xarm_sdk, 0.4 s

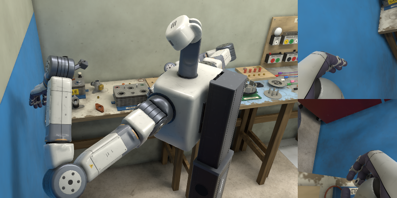R 384 -271 33, 44 17 -88, -35 94 1, 6, tips 18 32 106, 18 62 108, 6 44 75, -10 40 66, -21 39 59. L 366 389 339, 0 0 -100, -100 4 0, 96, tips 15 12 123, 21 -106 124, 4 -106 125, -13 -107 122, -28 -104 102. Base. Camera -361 863 879, 48 -71 -52, -82 -58 3
right.set_servo_cartesian([383.6, -270.9, 33.1, 179.4, 27.9, -159.7])
right.set_gripper_position(51)
right.move_thumb(17.6, 32.2, 106.2)
right.move_index(18.2, 62.0, 107.8)
right.move_middle(6.4, 43.9, 74.5)
right.move_ring(-9.6, 40.3, 65.8)
right.move_little(-21.1, 39.3, 59.3)
left.set_servo_cartesian([366.2, 388.9, 339.3, -179.9, -0.2, -92.4])
left.set_gripper_position(850)
left.move_thumb(15.0, 12.0, 123.1)
left.move_index(21.1, -105.7, 124.2)
left.move_middle(4.0, -106.2, 125.3)
left.move_ring(-12.6, -106.9, 121.5)
left.move_little(-28.2, -104.4, 102.2)
base.move(0.0, 0.0, 0.0)

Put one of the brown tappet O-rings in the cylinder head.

right.set_servo_cartesian([387.0, -269.0, 24.6, 179.3, 28.0, -159.8])
right.set_gripper_position(52)
right.move_thumb(17.8, 32.8, 105.8)
right.move_index(18.1, 62.0, 107.8)
right.move_middle(6.4, 43.9, 74.6)
right.move_ring(-9.7, 40.3, 65.9)
right.move_little(-21.6, 39.3, 59.5)
left.set_servo_cartesian([366.1, 389.0, 339.2, -179.9, -0.2, -92.4])
base.move(-0.1, -0.1, 0.0)
